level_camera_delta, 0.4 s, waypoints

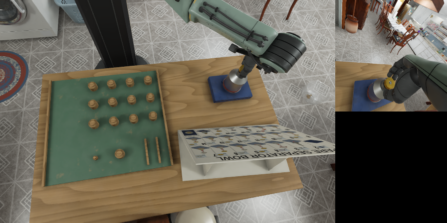R 317 544 377, 0 100 0, 50 0 87, 40, tips 20 26 149, 31 85 150, 8 86 150, -13 48 79. Base. Camera 707, 6 94 35, 100 -6 0

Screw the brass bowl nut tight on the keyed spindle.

R500500500500500500475t500508501i499491499m500494500r500500500
